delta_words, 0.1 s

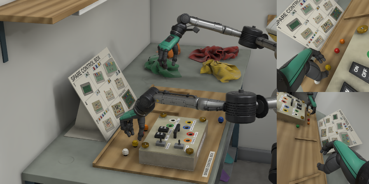R 131 712 2038, 0 100 1, -77 1 -63, 37, tips 15 21 124, 23 72 125, 6 73 125, -10 40 66, -21 39 60. L -28 834 1572, 1 100 0, 67 -1 -74, 34, tips 15 -22 125, 23 -71 125, 6 -71 125, -10 -40 66, -21 -39 60. Base. Camera 898, -1 38 92, 100 2 0

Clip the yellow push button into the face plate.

R down 1 tipaway 0 open 1t500500500i500500500m500501500r500500500l500500499 L right 1 down 3 tipaway 0 open 1t500500500i500500500m500500500r500500500l500499499 B500500500
